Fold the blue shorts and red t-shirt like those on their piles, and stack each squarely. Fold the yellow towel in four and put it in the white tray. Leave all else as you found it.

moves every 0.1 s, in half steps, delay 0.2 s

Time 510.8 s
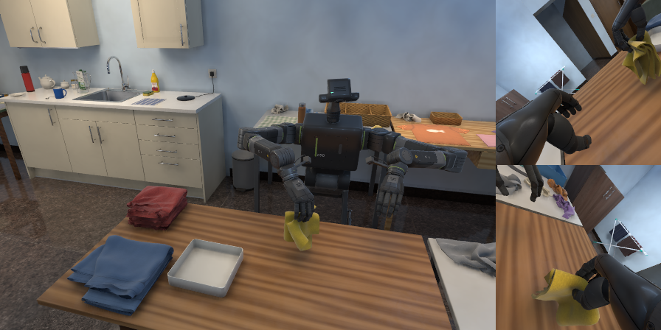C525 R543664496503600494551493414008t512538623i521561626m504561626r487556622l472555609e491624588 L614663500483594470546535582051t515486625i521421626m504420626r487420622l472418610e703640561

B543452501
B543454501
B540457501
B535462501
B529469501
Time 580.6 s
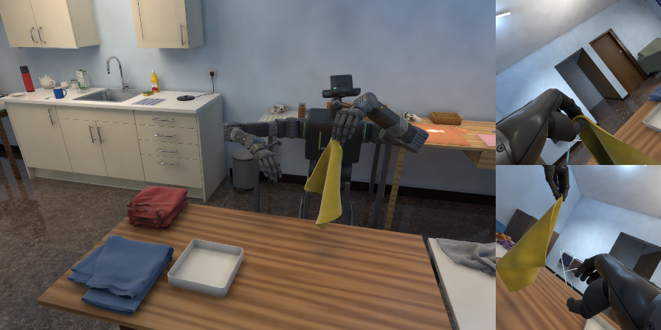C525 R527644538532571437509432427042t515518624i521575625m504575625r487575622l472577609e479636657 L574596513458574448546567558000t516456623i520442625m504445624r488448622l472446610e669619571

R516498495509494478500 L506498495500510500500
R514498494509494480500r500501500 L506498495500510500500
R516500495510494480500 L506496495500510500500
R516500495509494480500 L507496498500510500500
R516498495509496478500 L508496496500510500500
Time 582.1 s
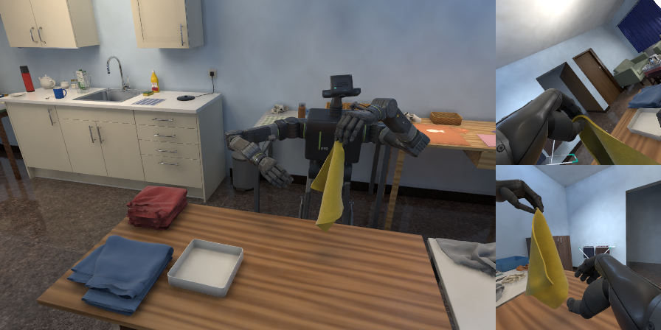C525 R539645533576553461488453412042t515518624i521576625m504575625r487576622l472578609e483646646 L576595509446574460560567544000t517456623i520442625m504445624r488448622l472446610e670623570

R516502495509496480500 L507496498500510500500
R516500495509494480500 L508498496500510500500
R516500495509494480500t500499500m500501500e510516482 L508498496500510500500
R518500495509494478500e510514482 L506498495500510500500
R518500495509494478500 L505496497500510500500
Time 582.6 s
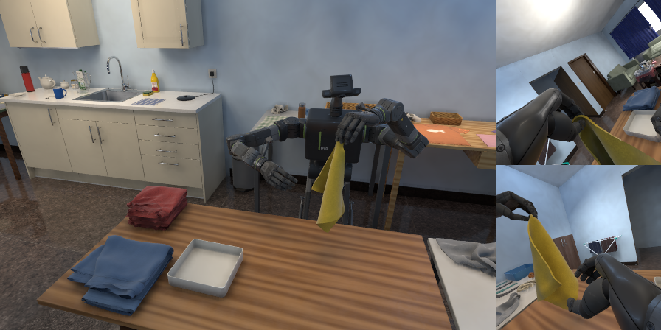C525 R543646532586541469484463408042t515518624i521576625m504576625r487576622l472578609e485650643 L577595507442574466563567538000t517456623i520442625m504445624r488448622l472446610e669624570

R516502495509494478500 L505496497500510500500
R518502495509494480500 L505498497500512500500
R516502495510496480500 L506498495500510500500
R516500495509496480500 L506498495500510500500
R516500497508496482500e515528486 L505496497498508499500
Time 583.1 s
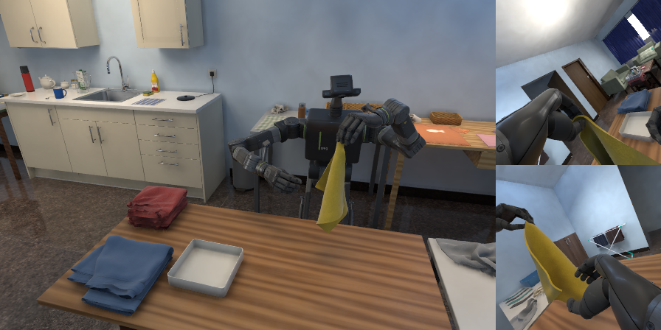C525 R547646530594526476483474405044t515518624i521576625m504576625r487576622l472578609e487655639 L577595506440574471567567532000t517456623i520441625m504445624r488448622l472446610e666624570

R511500497506496487500e512526487 L505496497498506499500
hold
hold
hold
hold
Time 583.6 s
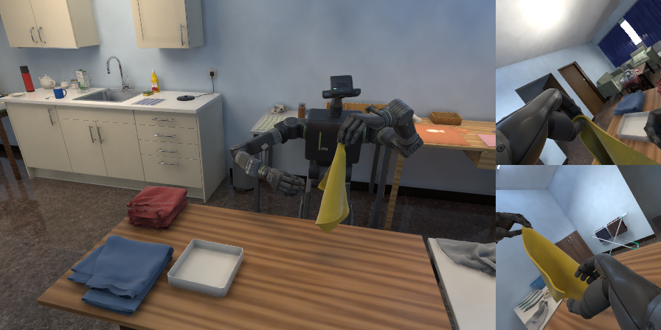C525 R549646529596518479483480404044t515518624i521576625m504576625r487576622l472578609e489659637 L578595505439574473569567529000t517456623i520441625m504445624r488448622l472446610e664623570

hold
hold
hold
hold
hold
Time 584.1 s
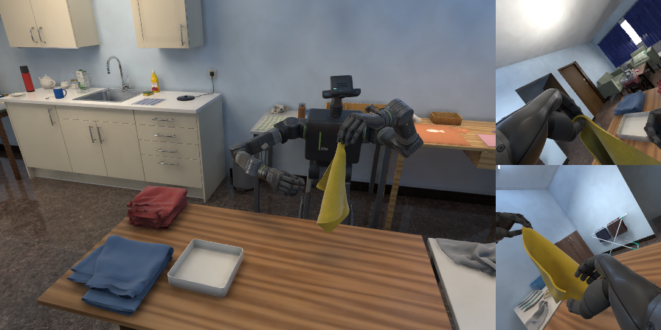C525 R549646529596518479483479404044t515518624i521576625m504576625r487576622l472578609e489659637 L578595505439574473569567529000t517456623i520441625m504445624r488448622l472446610e664623570

hold
L503498503
hold
hold
hold
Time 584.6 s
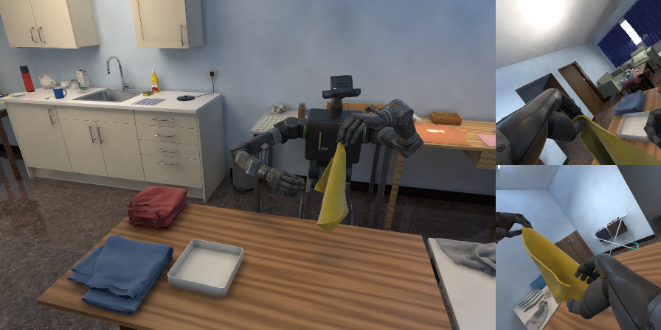C525 R549646529596518479483479404044t515518624i521576625m504576625r487576622l472578609e489659637 L578595505439574473569567529000t517456623i520441625m504445624r488448622l472446610e664623570

hold
hold
hold
hold
hold
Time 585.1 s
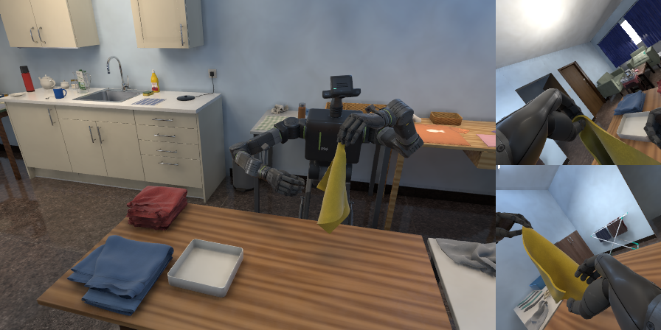C525 R549646529596518479483479404044t515518624i521576625m504576625r487576622l472578609e489659637 L578595505439574473569567529000t517456623i520441625m504445624r488448622l472446610e664623570

hold
hold
hold
hold
hold
